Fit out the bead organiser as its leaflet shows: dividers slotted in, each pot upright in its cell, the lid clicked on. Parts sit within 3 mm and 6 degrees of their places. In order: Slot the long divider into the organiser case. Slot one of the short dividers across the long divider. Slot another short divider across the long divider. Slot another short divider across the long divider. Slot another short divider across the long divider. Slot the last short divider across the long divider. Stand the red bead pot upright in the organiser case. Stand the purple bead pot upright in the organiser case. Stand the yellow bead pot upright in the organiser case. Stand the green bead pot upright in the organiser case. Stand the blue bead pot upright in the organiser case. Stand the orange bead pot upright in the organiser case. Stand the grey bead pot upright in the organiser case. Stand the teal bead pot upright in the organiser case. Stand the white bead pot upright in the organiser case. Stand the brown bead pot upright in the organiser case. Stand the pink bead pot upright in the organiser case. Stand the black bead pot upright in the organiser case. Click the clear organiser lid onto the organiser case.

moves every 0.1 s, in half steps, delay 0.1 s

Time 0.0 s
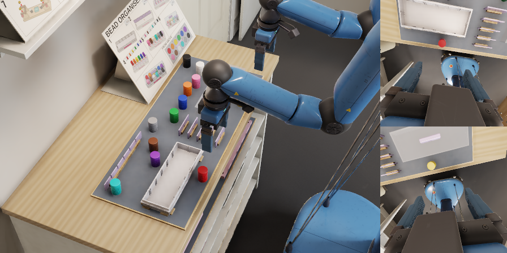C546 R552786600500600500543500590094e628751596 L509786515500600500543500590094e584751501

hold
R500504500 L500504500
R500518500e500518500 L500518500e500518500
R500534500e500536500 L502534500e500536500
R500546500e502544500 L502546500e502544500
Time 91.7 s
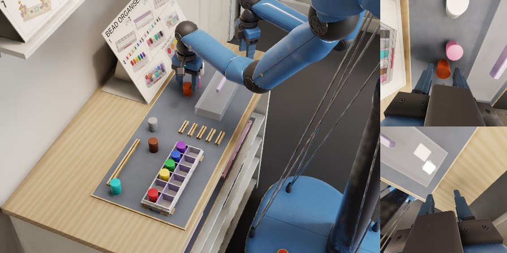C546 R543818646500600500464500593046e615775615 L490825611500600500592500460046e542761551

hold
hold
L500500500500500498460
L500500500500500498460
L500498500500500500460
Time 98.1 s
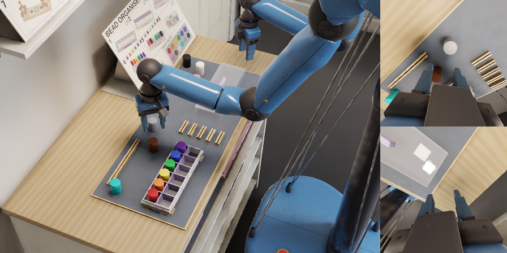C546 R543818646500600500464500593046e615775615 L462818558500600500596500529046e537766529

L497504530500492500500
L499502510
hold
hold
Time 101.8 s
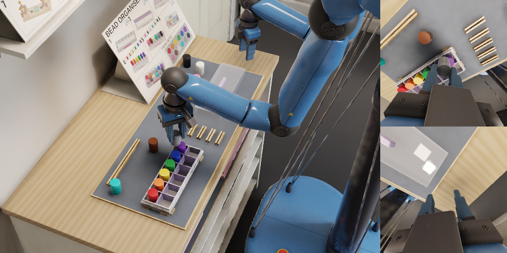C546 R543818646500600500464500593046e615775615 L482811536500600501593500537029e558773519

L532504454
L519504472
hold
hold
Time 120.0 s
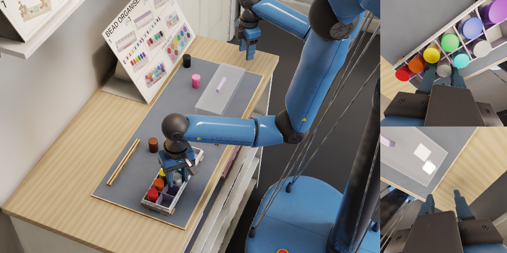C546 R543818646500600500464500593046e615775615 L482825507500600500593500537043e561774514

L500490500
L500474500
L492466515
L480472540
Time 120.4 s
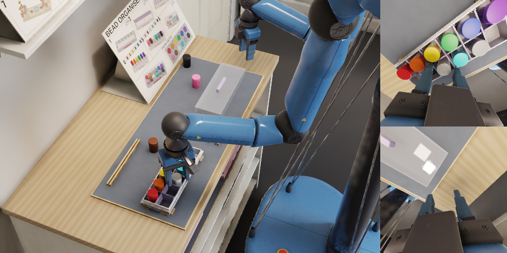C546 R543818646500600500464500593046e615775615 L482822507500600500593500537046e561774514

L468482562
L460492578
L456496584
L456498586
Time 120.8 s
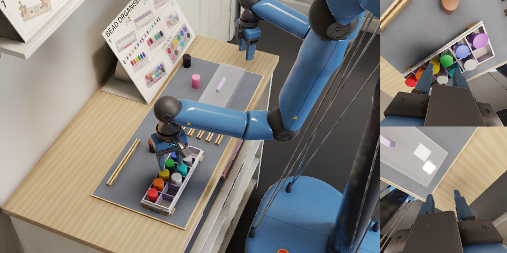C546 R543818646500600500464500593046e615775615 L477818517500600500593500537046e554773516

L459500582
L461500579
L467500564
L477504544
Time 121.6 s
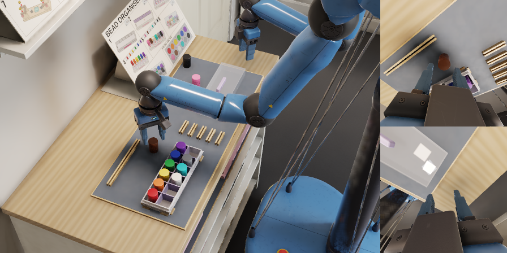C546 R543818646500600500464500593046e615775615 L463819544500600500593500537046e540768524

hold
hold
L498508500
L500516500
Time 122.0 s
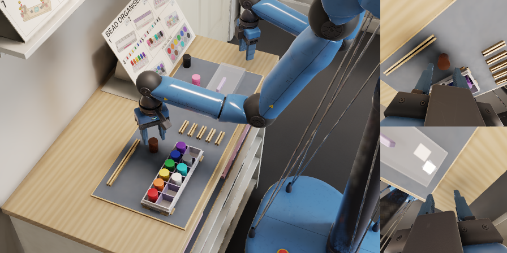C546 R543818646500600500464500593046e615775615 L463819544500600500593500537046e540768524

L500520500
L500520500
L500518500
L500516500
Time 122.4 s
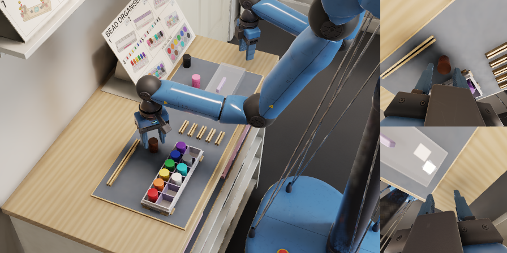C546 R543818646500600500464500593046e615775615 L463824544500600500593500537046e540768524

L500510500
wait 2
L500500500500500500460
L500500500500500500460
L500498500500500500460
hold
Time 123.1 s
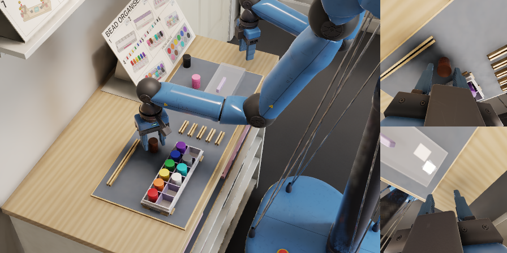C546 R543818646500600500464500593046e615775615 L463826544500600500593500537046e540768524

L500500500500500500461
hold
L500496500
L500482500
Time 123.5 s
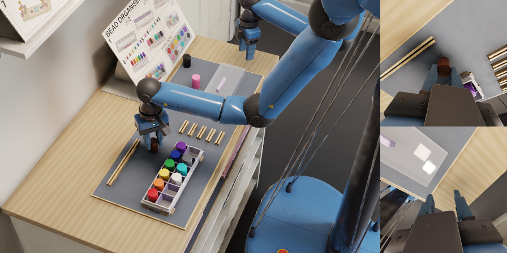C546 R543818646500600500464500593046e615775615 L463825544500600500593500537029e540768524

L502462499
L505444489
L509436473
L518452445
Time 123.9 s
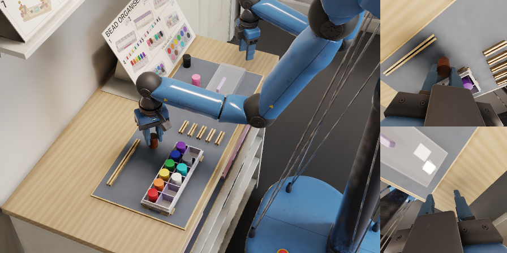C546 R543818646500600500464500593046e615775615 L463818543500600500593500537029e540768523

L526474420
L529490410
L530498406
L532500407
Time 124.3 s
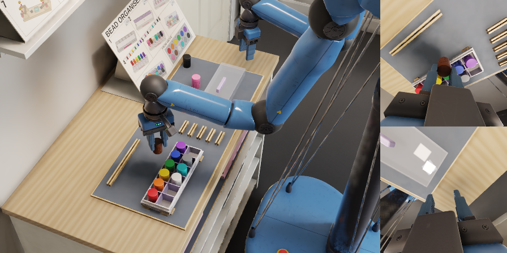C546 R543818646500600500464500593046e615775615 L468811527500600500593500537029e546770518

L531500409
L528500412
L526502420
L520502439
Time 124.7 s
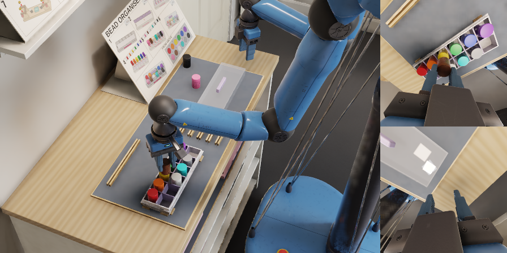C546 R543818646500600500464500593046e615775615 L474811510500600501593500537029e552772513

L512504460
L507502481
hold
L500500500
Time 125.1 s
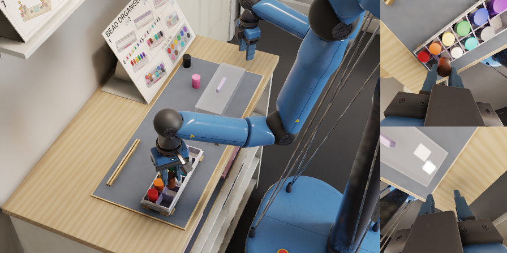C546 R543818646500600500464500593046e615775615 L478811498500600500593500537029e554773511

hold
L500502500
L500512500
L500526500
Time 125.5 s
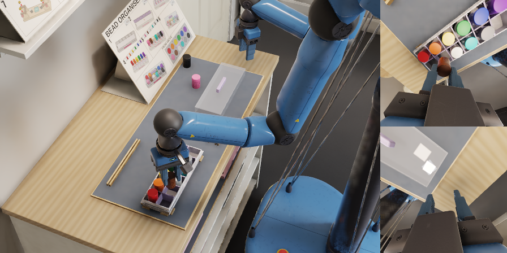C546 R543818646500600500464500593046e615775615 L478812498500600500593500537029e554773511

L500536500
L500540500
L500536500
L500528500
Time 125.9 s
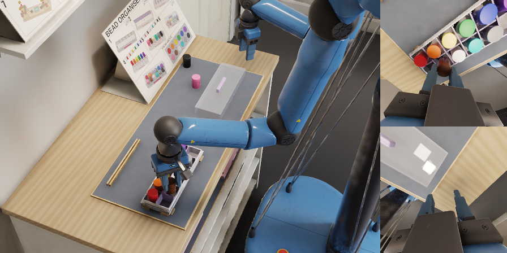C546 R543818646500600500464500593046e615775615 L478819498501600500593500537029e555773512

L500522500
L500516500
L500508500
hold
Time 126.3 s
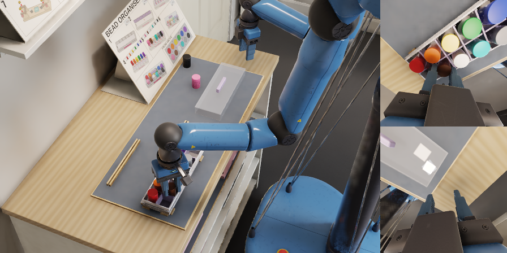C546 R543818646500600500464500593046e615775615 L478824498500600500593500537029e556773512

hold
L500504500500500500517
hold
hold
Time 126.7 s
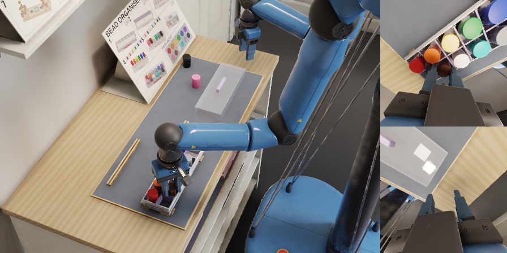C546 R543818646500600500464500593046e615775615 L478824498500600500593500537029e556773512

hold
hold
hold
L500488500
L501470502
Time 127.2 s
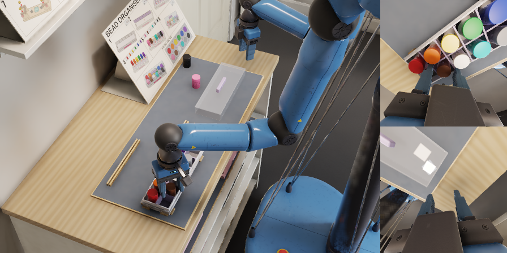C546 R543818646500600500464500593046e615775615 L478825498500600500593500537046e556773512

L504464524
L510474560
L516486593
L519494612
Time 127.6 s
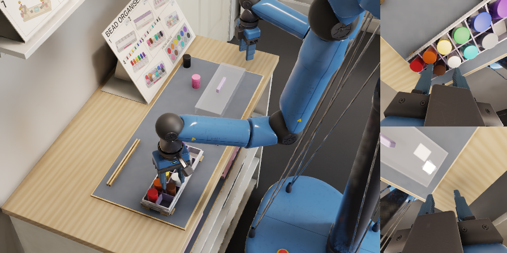C546 R543818646500600500464500593046e615775615 L478819501500600500593500537046e557773513

L521498621
L520500625
L520500625
L520500625
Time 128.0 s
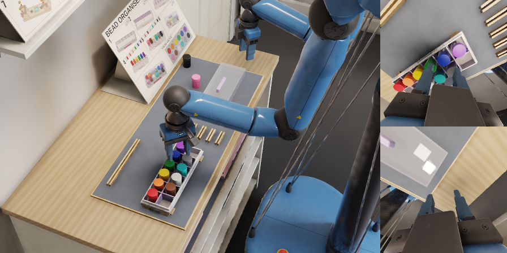C546 R543818646500600500464500593046e615775615 L483818530500600499593500537046e561774517

L520500625
L520500625
L522498625
L520498627
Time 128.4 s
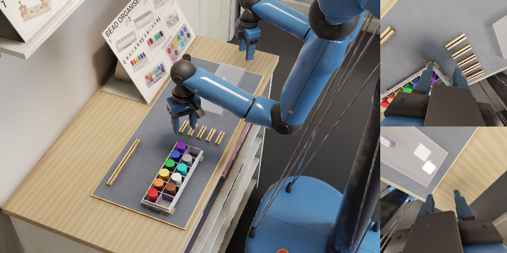C546 R543818646500600500464500593046e615775615 L488818557500600499593500537046e558773523

L520500627
L520500627
L520498625
L520498625
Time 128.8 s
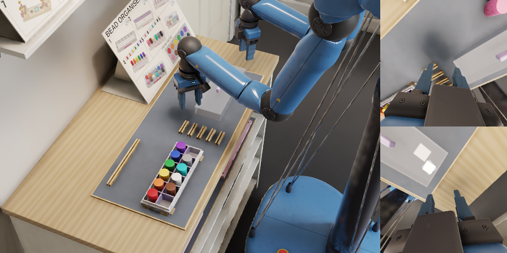C546 R543818646500600500464500593046e615775615 L492818581500600499593500537046e552770533

L519498620
L517498612
L514500590
L510504560
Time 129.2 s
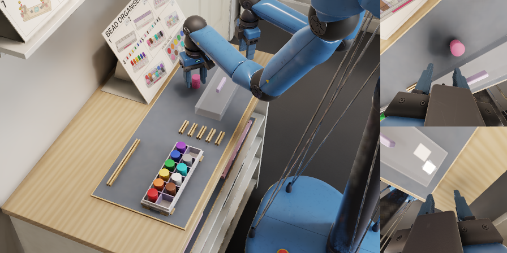C546 R543818646500600500464500593046e615775615 L497818610500600499593500537046e547764549

L504504534
hold
hold
hold
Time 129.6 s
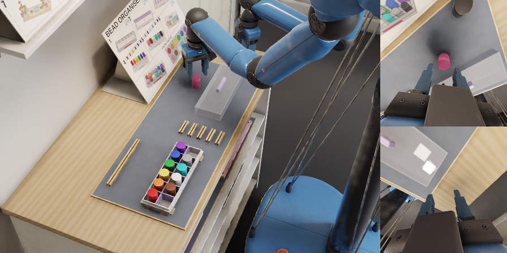C546 R543818646500600500464500593046e615775615 L498819619500600500593500537046e545760555

L500500500
L500504500
L500512500
L500518500
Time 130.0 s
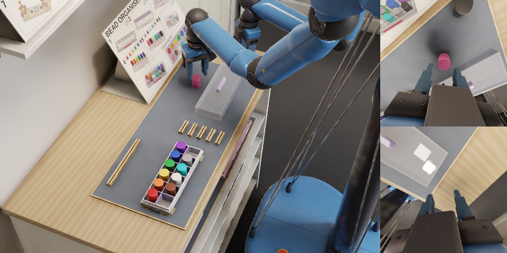C546 R543818646500600500464500593046e615775615 L498819619500600500593500537046e545760555

L500520500
L500520500
L500518500
L500512500
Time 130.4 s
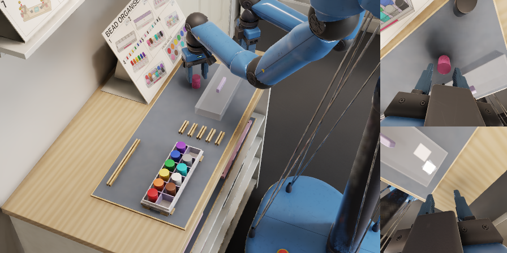C546 R543818646500600500464500593046e615775615 L498824619500600500593500537046e545760555

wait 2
L500500500
hold
L500500500500500500460
L500500500500500500460
L500500500500500500460
hold
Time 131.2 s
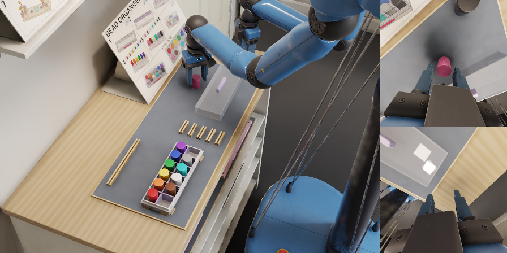C546 R543818646500600500464500593046e615775615 L498825619500600500593500537046e545760555

hold
L500498500500500500467
hold
hold
L502488499
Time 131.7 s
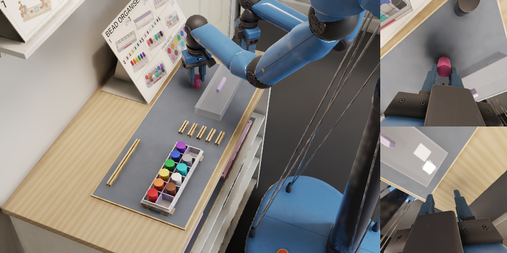C546 R543818646500600500464500593046e615775615 L498825619500600500593500537029e545760555

L502466499
L499448489
L495434472
L489444439
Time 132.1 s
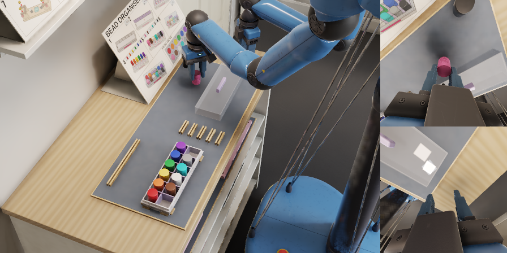C546 R543818646500600500464500593046e615775615 L498820619500600500593500537029e545761554

L481470402
L478490381
L477498372
L477500372
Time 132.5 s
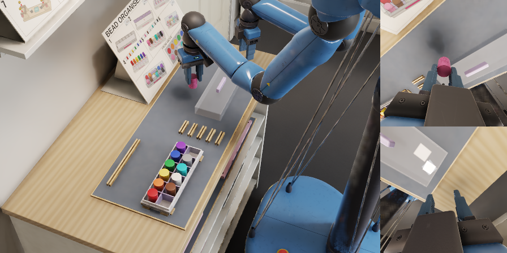C546 R543818646500600500464500593046e615775615 L494811600500600501593500537029e548767542

L477502372
L478502373
L478502375
L477502372
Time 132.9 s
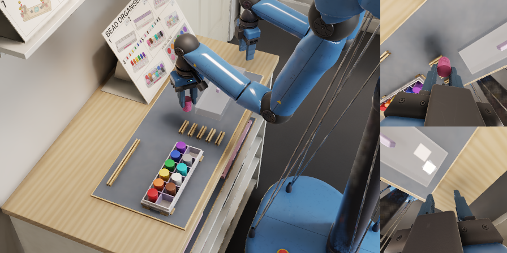C546 R543818646500600500464500593046e615775615 L489811572500600501593500537029e554771529

L477500372
L477500372
L476502374
L477502372
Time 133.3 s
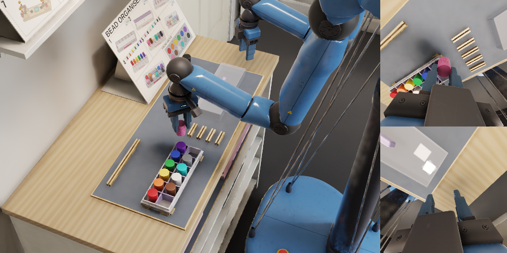C546 R543818646500600500464500593046e615775615 L484810545500600501593500537029e557773520

L477500372
L477500372
L477502372
L477502379
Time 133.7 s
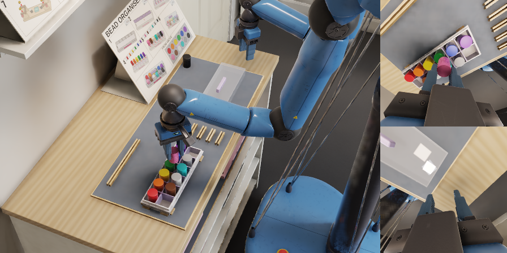C546 R543818646500600500464500593046e615775615 L479811517500600501593500537029e556773515

L479500387
L482500407
L486502433
L493504461
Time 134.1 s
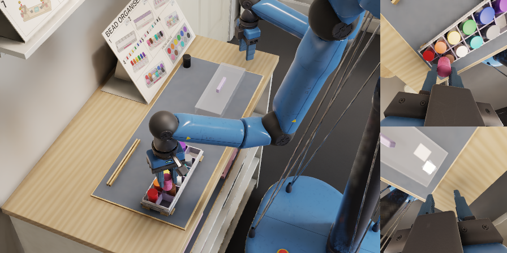C546 R543818646500600500464500593046e615775615 L475811493500600501593500537029e550772510

L498502485
hold
hold
L500512500
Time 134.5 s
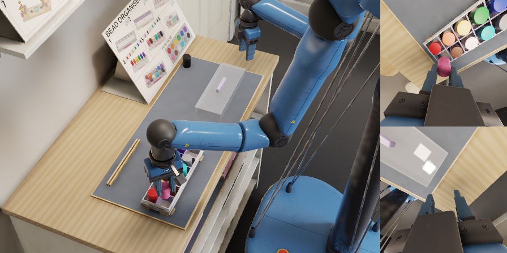C546 R543818646500600500464500593046e615775615 L474811488500600500593500537029e549771508

L499528498
L499538498
L500540500
L502536500
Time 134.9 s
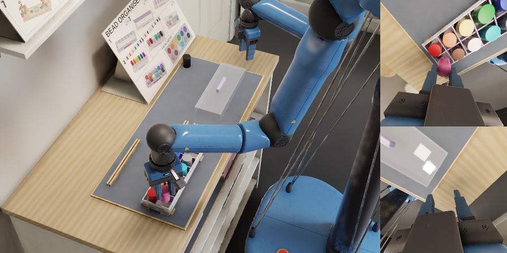C546 R543818646500600500464500593046e615775615 L474817488500600500593500537029e550771508

L500530500
L500522500
L500516500
L500508500
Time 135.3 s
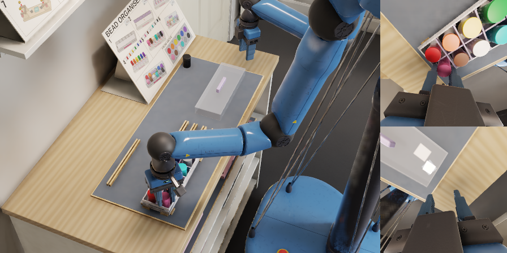C546 R543818646500600500464500593046e615775615 L474823488500600500593500537029e551772509

hold
hold
L500502500500500500517
hold
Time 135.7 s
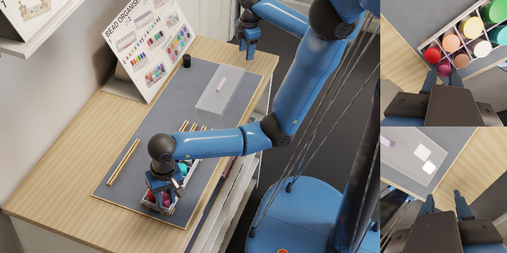C546 R543818646500600500464500593046e615775615 L474824488500600500593500537029e551772509

hold
hold
hold
L502500500
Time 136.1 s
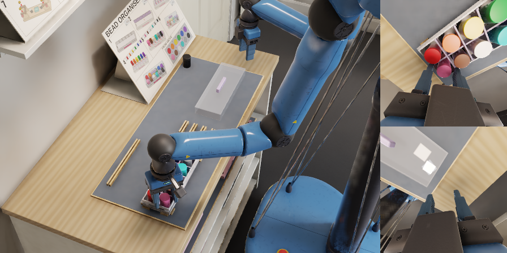C546 R543818646500600500464500593046e615775615 L474825488500600500593500537046e551772509

R489498501 L502492500
R470498503 L500478500
R445500505 L506470500
R420500507 L519470499
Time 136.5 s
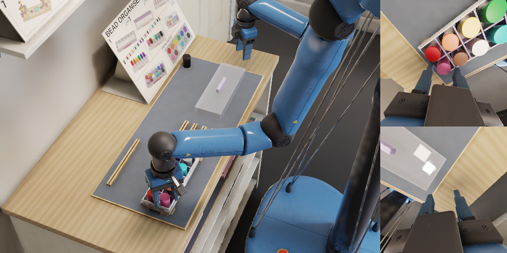C546 R539818646500600500464500593046e612775616 L474822488500600500593500537046e551772509

R403498507 L527478499
R399498508 L530490497
R399498508 L523498498
R399498508
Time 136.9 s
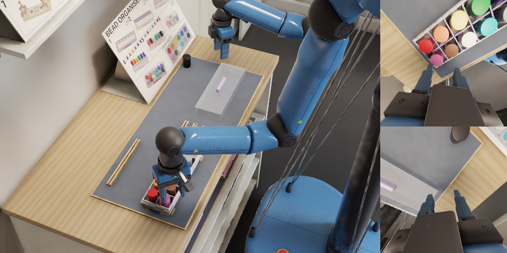C546 R517818648501600500464500593046e594772622 L480818488500600500593500537046e555773510

R399498508500498502500
R403498507 L500500500
R422500507
R447504505
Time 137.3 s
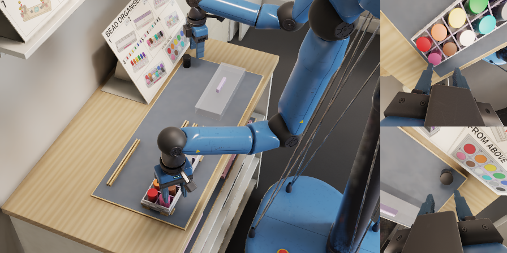C546 R496818650501600500463501593046e574763627 L480818488500600500593500537046e556773510

R471506501
R490502499
hold
hold
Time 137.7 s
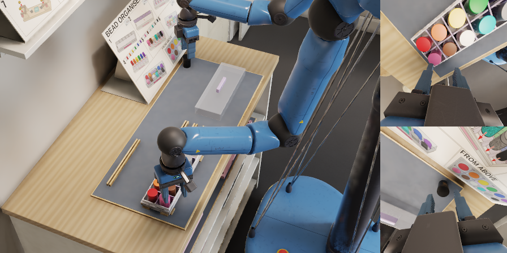C546 R490819650501600500463500593046e567758628 L480818488500600500593500537046e556773510

hold
R500508500
R500516500
R502520500
